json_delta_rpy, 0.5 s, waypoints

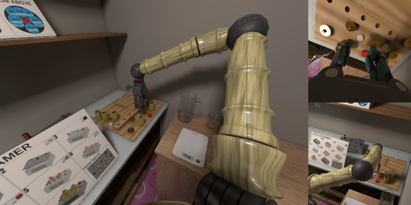R 675 -355 129, 0 1 -100, 54 -84 -1, 48. Base. Camera 121 -54 570, 66 -50 -56, -60 -80 0

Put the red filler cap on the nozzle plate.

{"arm": {"position": {"x": -20.0, "y": -61.6, "z": -16.8}, "rotation": {"roll": -0.3, "pitch": 0.3, "yaw": 2.3}}}
